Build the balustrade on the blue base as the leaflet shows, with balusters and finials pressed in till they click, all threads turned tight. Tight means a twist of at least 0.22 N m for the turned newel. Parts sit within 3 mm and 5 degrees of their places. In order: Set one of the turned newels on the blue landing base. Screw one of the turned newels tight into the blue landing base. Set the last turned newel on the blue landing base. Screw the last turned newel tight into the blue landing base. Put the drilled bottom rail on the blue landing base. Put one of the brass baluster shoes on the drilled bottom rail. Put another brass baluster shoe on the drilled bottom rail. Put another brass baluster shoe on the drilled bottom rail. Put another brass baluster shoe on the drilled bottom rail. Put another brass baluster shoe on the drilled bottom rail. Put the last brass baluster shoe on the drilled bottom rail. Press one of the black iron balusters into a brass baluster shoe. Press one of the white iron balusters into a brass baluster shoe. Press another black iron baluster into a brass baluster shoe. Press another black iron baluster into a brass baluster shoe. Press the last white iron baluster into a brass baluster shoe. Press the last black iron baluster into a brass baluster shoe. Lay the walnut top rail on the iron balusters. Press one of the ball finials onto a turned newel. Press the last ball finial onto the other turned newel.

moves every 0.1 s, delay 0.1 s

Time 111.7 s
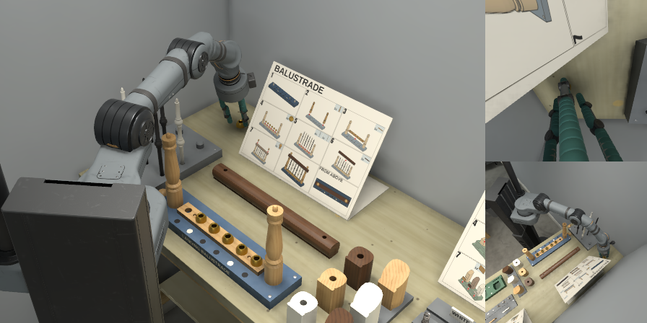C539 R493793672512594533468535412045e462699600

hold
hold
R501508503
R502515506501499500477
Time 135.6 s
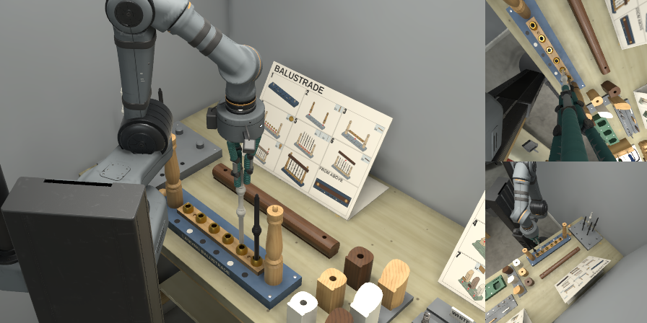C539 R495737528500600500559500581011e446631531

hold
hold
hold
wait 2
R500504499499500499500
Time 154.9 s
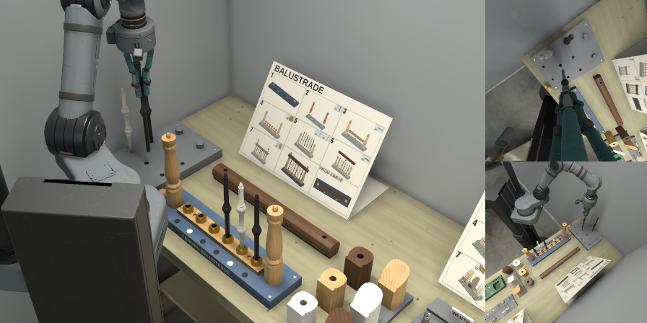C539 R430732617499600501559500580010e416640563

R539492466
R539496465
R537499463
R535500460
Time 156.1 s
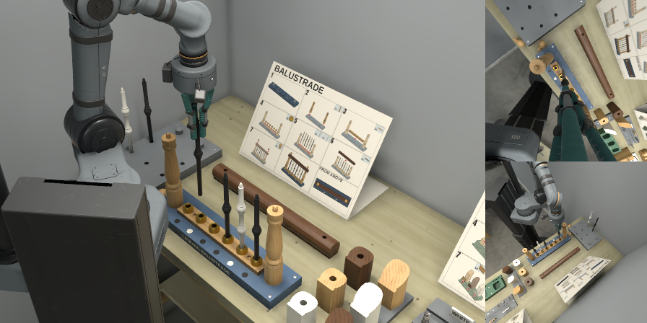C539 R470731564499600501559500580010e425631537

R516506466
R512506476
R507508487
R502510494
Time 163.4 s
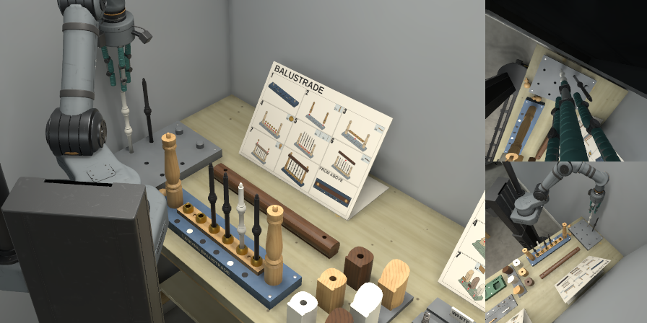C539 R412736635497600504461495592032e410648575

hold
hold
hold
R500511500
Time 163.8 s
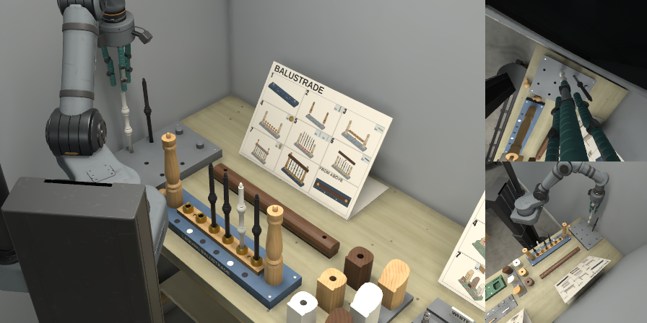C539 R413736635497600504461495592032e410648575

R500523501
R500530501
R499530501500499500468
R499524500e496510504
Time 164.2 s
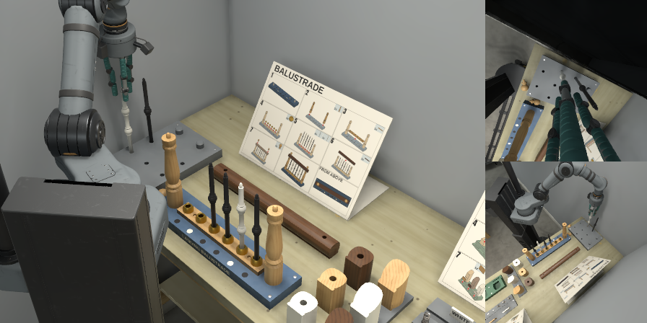C539 R413746635497600504461495592032e410651577

R499516500
R500508500
R500503500
hold
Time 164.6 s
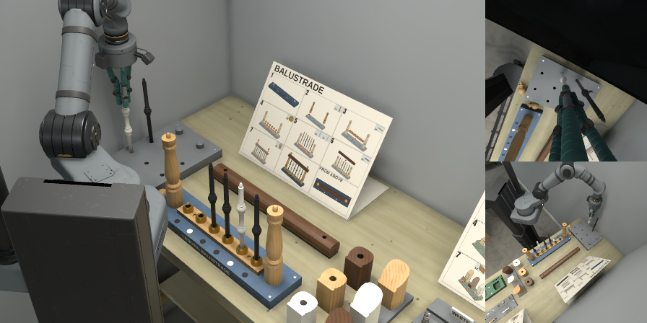C539 R412752635497600504460495592011e409654579

hold
hold
hold
R500489500
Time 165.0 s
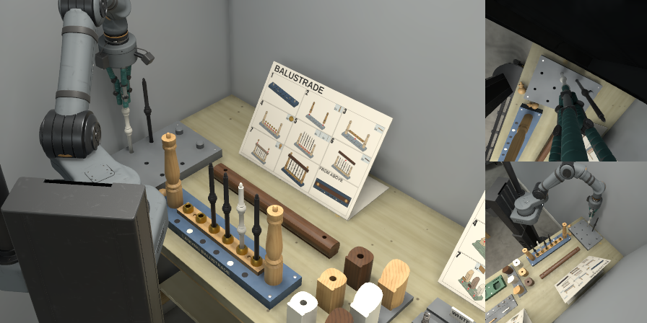C539 R412752635498600504460495592010e409654579

R500477501
R500467501
R502463499
R508461492500502500500
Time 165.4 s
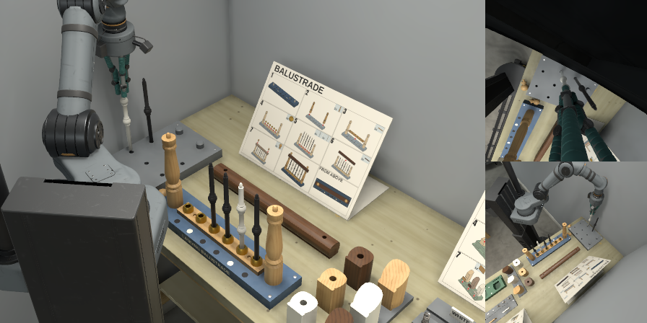C539 R412740635498600504460495592010e410649576

R516465484500504500500
R527478475499506500500
R535491468499507500500
R538498466499508500500
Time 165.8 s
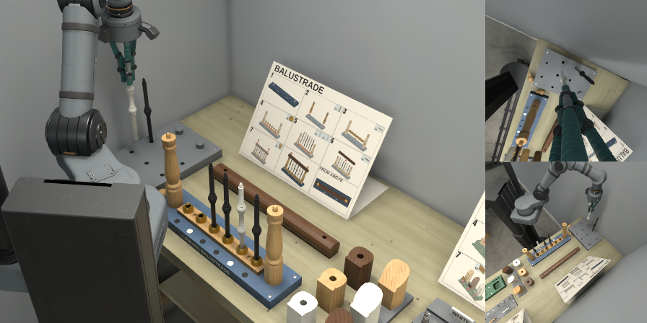C539 R423730625498600505468495595010e414642566

R538499465498508500500
R537499466498507500500
R538499466498508499500
R539499465498508499500e509495482
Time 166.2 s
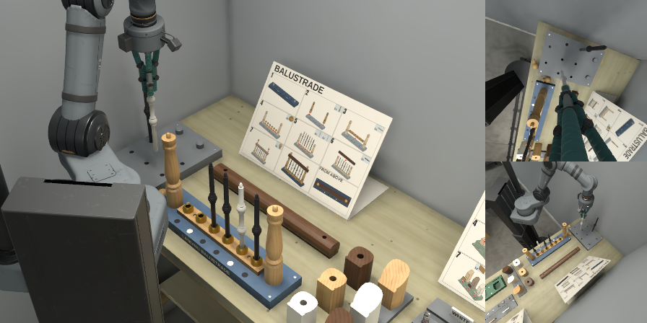C539 R437729611498600504478495597010e419638558

R537498465498508500500
R534499462498508500500
R533501461498507499500
R529503458499508499500
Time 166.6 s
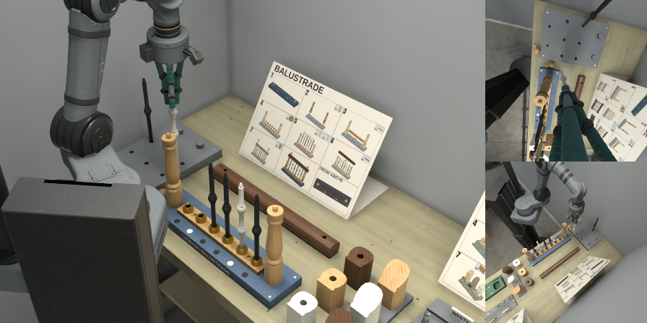C539 R453729595498600503490497599010e423635549

R525504456499508499500
R520505454498508499500
R516506453498508499500
R514506454498507499500
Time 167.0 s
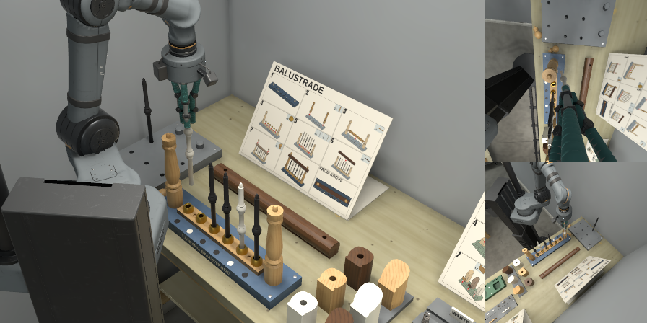C539 R463731576500600502502498600010e423632541

R512506457498506500500
R510506466498505500500
R507507476498504500500
R504509487
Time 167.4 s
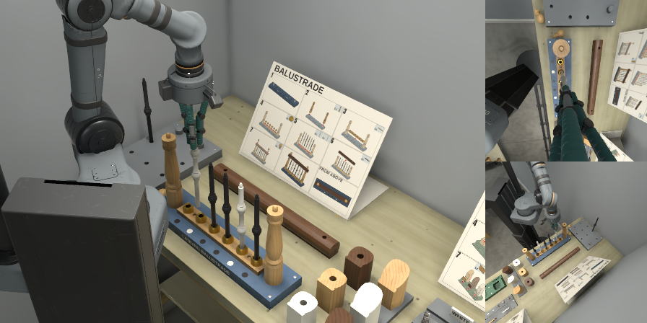C539 R467734559500600501511499599010e422631535

R502510495
R501506499
hold
hold
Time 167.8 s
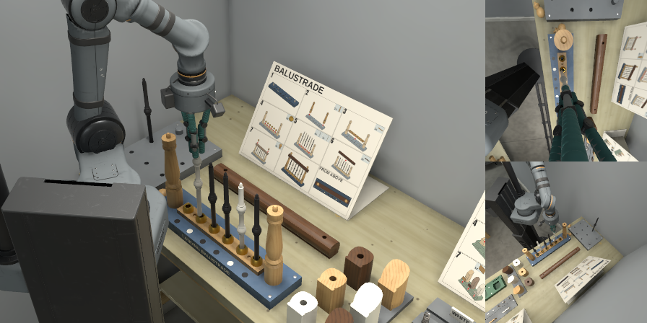C539 R468737556500600500512500599010e424631536

hold
hold
R500500500500501500500
hold
hold
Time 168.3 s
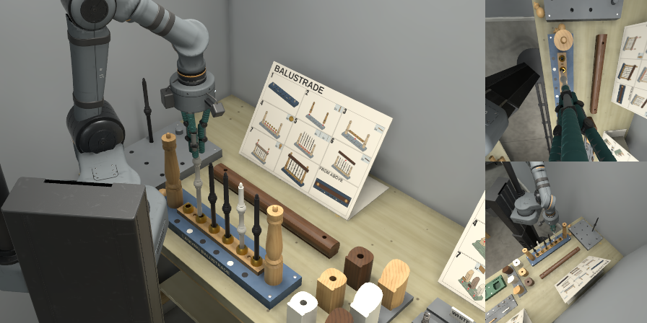C539 R468737556500600500512500599010e424631536

R500503499502500499500
R500506499504500498500
R500508499
R500510500
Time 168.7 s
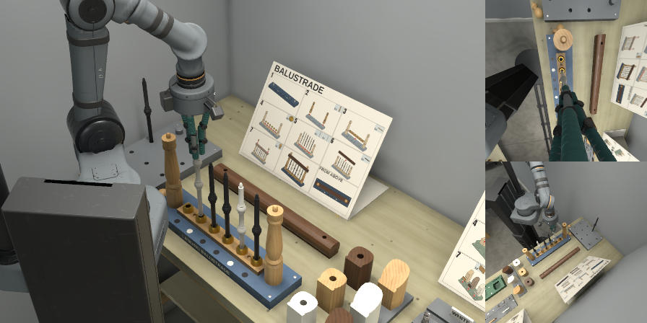C539 R468739556501600503512497599010e423631535

R500514500
R500516500
R500517500
R500516500
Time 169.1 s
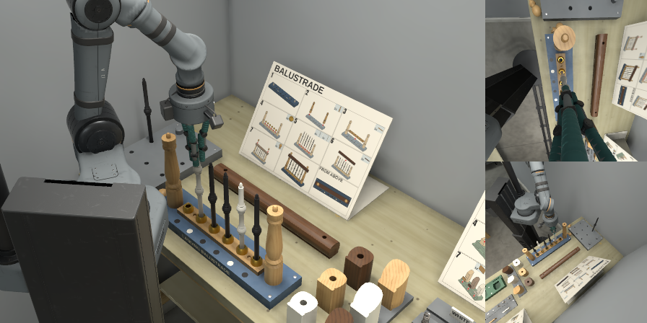C539 R468745556502600503512496599010e428632537

R499513500
R500510500e505504503
R500508500e503505502
R499508500e503504502
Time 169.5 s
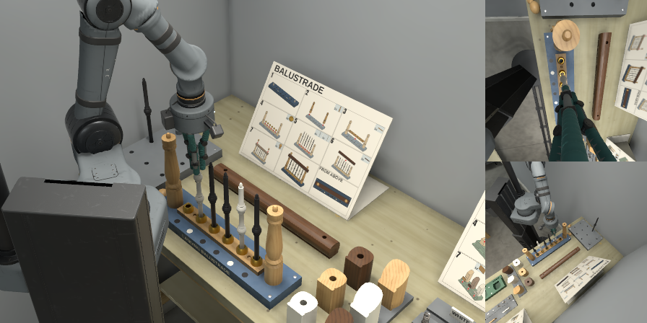C539 R468750556501600503512497599010e430633538

R500509500e504503502
Re506503502
hold
hold
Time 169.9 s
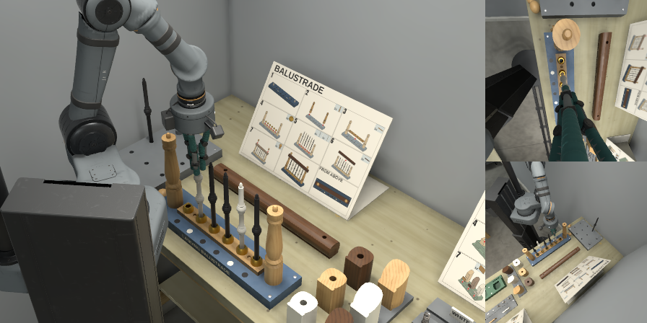C539 R468750556502600503512497599010e430634538

R499503501
R499499501
R500498500
hold
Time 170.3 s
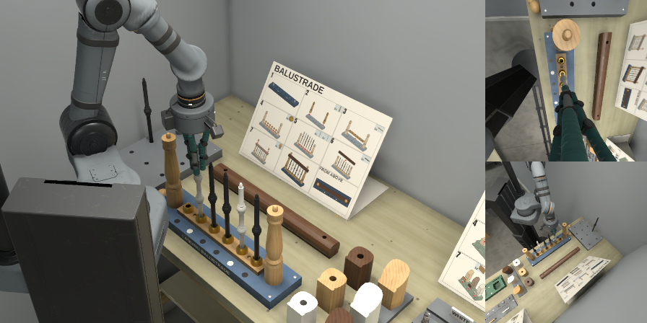C539 R468750556502600503512497599010e430634538

hold
R500499500500500500516
hold
hold
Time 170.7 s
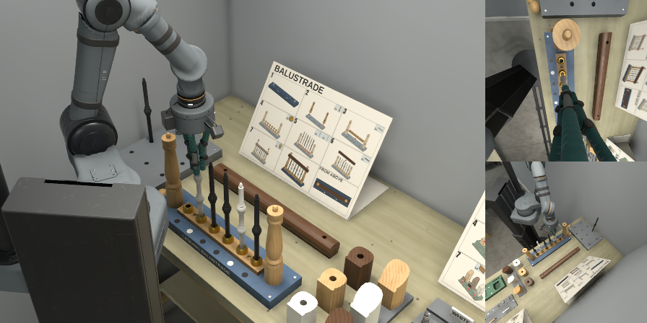C539 R468750556502600503512497599011e430634538

hold
hold
hold
hold
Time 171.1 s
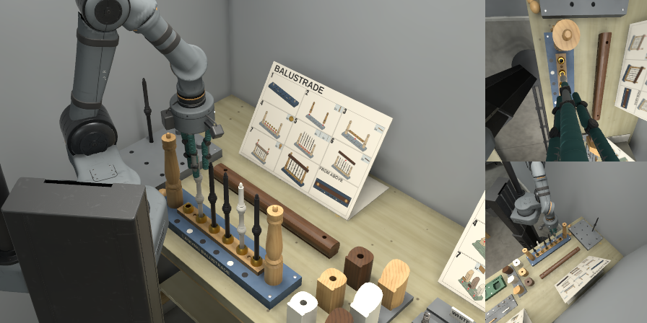C539 R468750556502600503512497599026e430634538

hold
R500487500
R499472502500500500506
R496461507500498500500
R492458515500497501500
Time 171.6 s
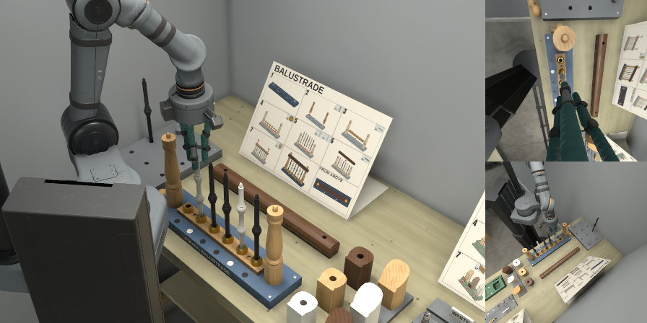C539 R468742557502600503512496599028e425632536

R487464528500495501500
R481471540500493501500
R477476545500492501500
R477478545501492501500
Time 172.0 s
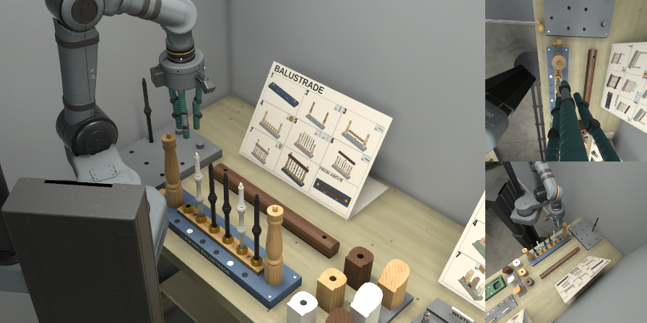C539 R461727570501600503504497600032e418632534

R477481546501492501500
R477485547501492501500
R476492549501491501500
R476499550501491501500e501508529
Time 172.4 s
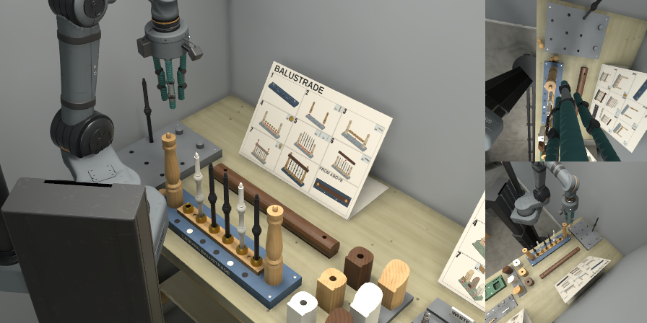C539 R452719590500600503492497600032e418632540

R475505550501492501500
R476509549501492500500
R477512550502492500500
R479514550502492501500
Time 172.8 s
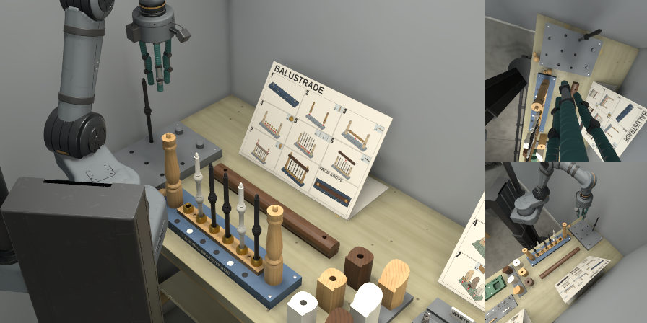C539 R441721611499600503480497598032e419637554

R479515549502492501500
R479515549502492500500
R479515548502492500500
R480515546502493501500
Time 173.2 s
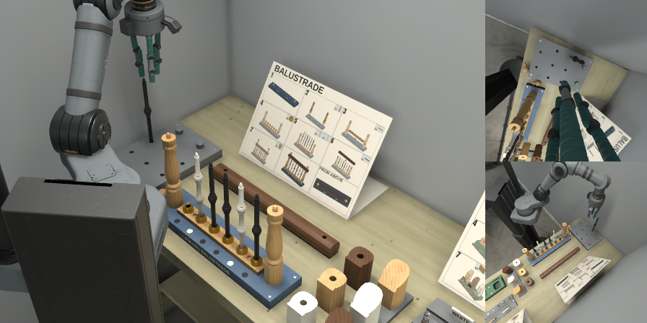C539 R433727632499600503468497595032e420645571

R484514538502494501500
R489514528502496501500
R494513516502497500500
R497513507
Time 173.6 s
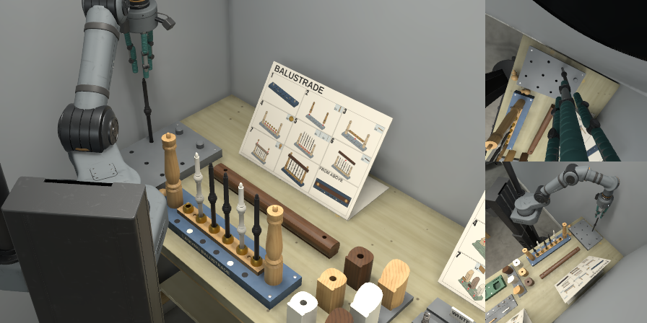C539 R427734647497600504461496592032e420656585

R499508503
R500503501
hold
hold
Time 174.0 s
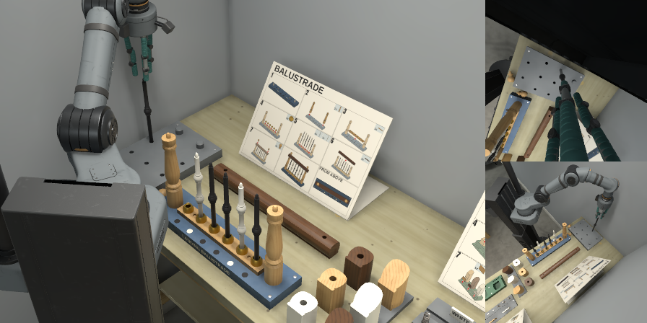C539 R426736648498600505460495592032e420658587

hold
hold
hold
R500512500
R500524500
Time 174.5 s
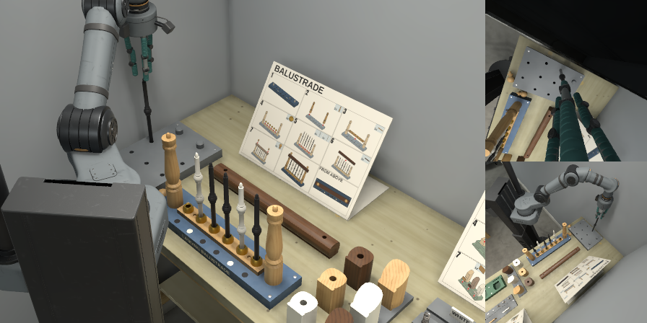C539 R426737648498600505460494592032e420658587

R499530500e496512504
R499529500500501500468
R499525500
R500518500
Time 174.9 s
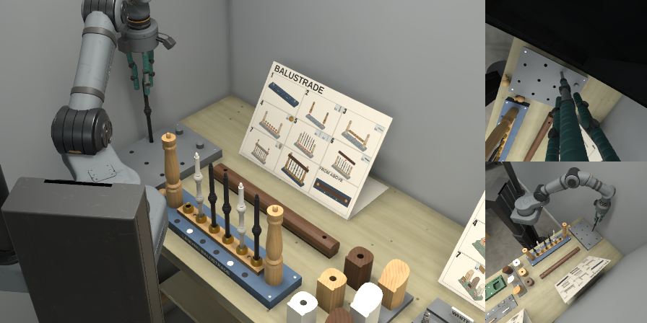C539 R426749648498600504461495592028e419662588

R500509500
hold
hold
hold
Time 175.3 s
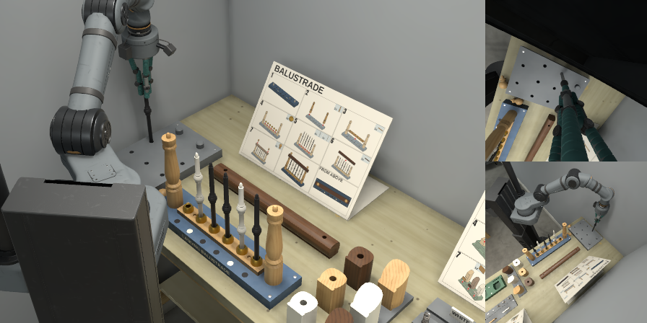C539 R426753648498600505461495592011e419664589

R500488500
R500475501
R501464501
R503460498
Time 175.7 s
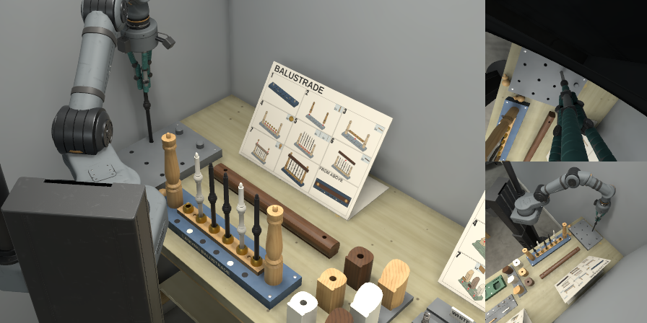C539 R426746648498600504461495592010e419662588

R512462487500500501500
R522468475
R530476466499500500500
R533485461
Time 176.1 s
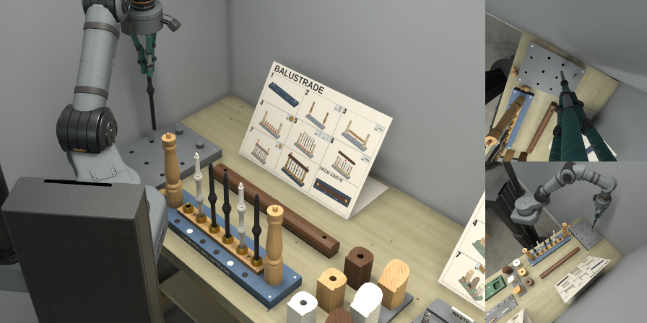C539 R432731641497600505461494592010e422653581

R534492460e508483473
R534497459498500499500
R533500457
R535501457498500499500
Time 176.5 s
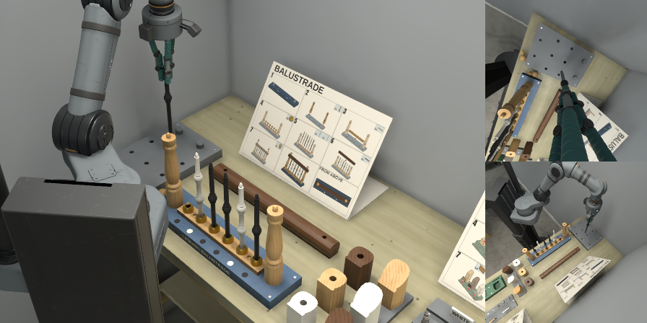C539 R447727623498600504461495592010e426644569

R535501457
R533502457
R526503454498500499500
R520504451e506486474
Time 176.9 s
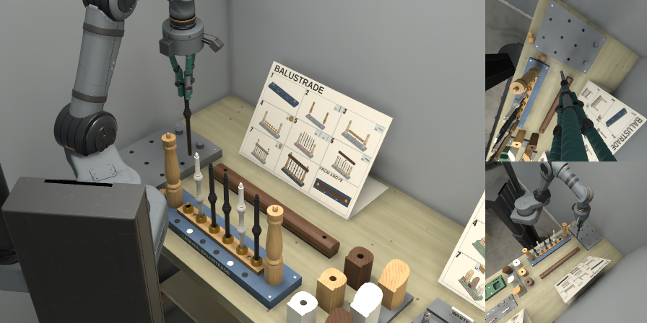C539 R461728604498600503461496592010e429638557

R509505448e504483468
R501507447498499500500e499486465
R494508449e494492465
R488508453498500500500e491496466
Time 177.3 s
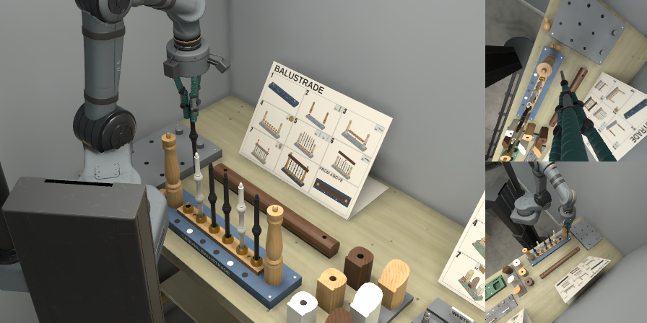C539 R464731581500600502460498592010e429632543

R488507463e492499473
R492508473e495501481
R496510484498500501500
R498510493
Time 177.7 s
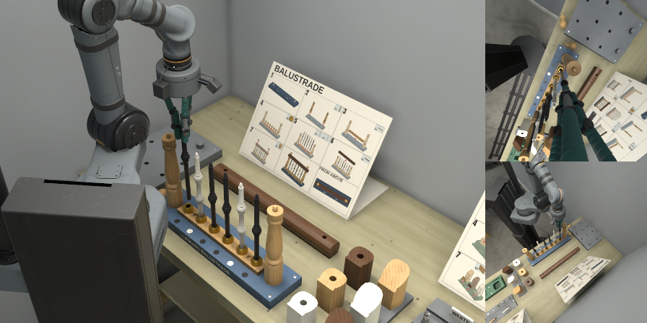C539 R460735567500600501460499592010e425631530

R499506499
hold
hold
hold
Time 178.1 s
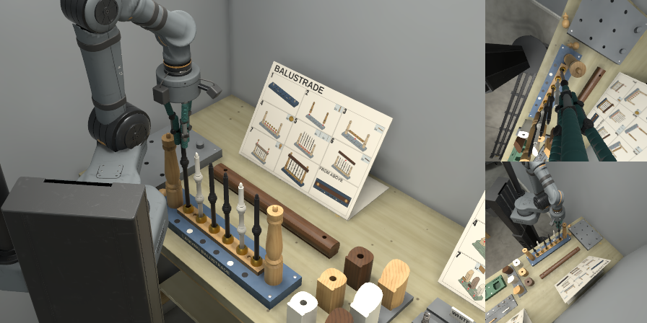C539 R459737566499600500460500592010e426631531

hold
hold
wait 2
Re506501493
Re511501488
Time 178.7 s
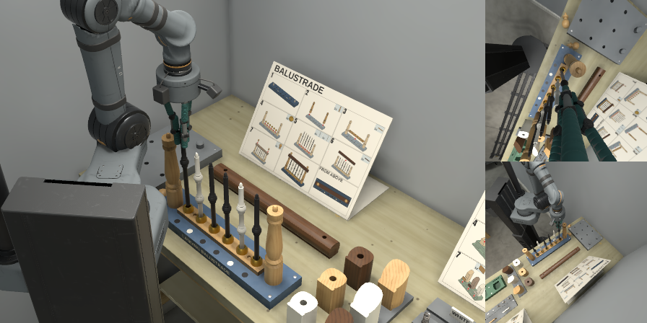C539 R459737566499600500460500592010e426631530

R501500499e513501488
Re514500489
Re515501489
Re515501490
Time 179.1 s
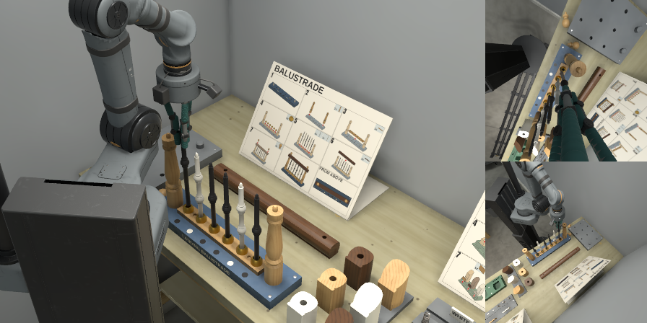C539 R459737566500600500460500592010e433632525

R500500500500500500500e516500490
Re516500491
R500500499e517500492
Re517500492
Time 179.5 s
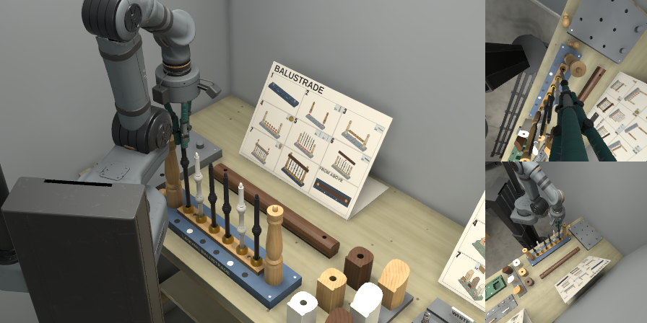C539 R459737566500600500460500592010e438632522

Re517500493
Re518500495
Re518499495
Re518499496
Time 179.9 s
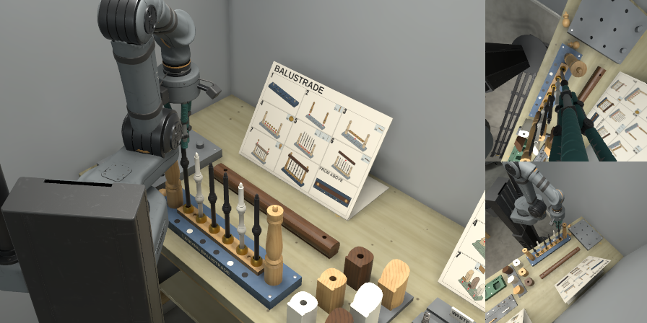C539 R459737566500600500460500592010e445632519

Re517499497
Re516499498
Re516499498
Re515499498
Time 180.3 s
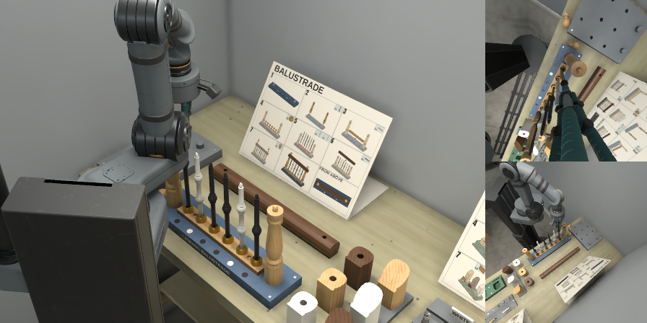C539 R459737566500600500460500592010e453631518

Re514499499
Re513500499
R499500499e511500500
Re510500500
